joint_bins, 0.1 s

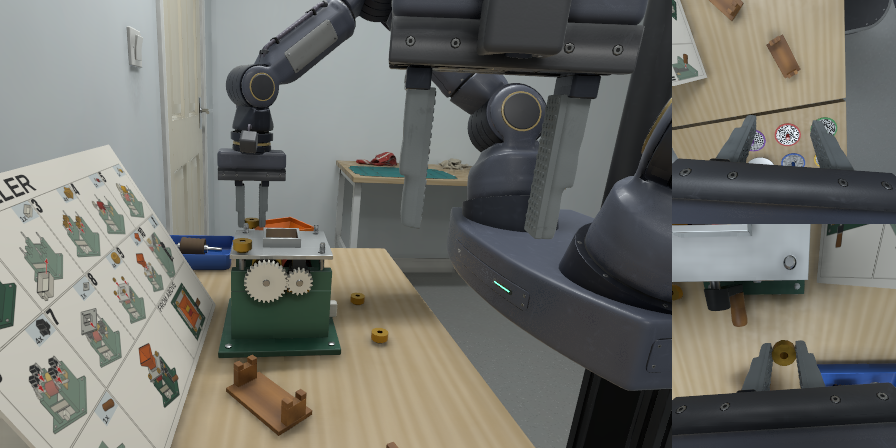R joints 6 43 11 92 -36 53 -67, 513 -197 138, 0 0 -100, 100 6 0, 25. L joints 36 5 27 107 -24 67 -105, 374 331 292, 0 0 -100, -96 27 0, 60. Torso joints 529. Base. Camera 490 553 345, -16 -95 -27, -99 15 6

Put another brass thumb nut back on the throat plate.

127 127 132 127 127 131 118 29 128 128 128 128 128 128 128 138 128 128 128 128
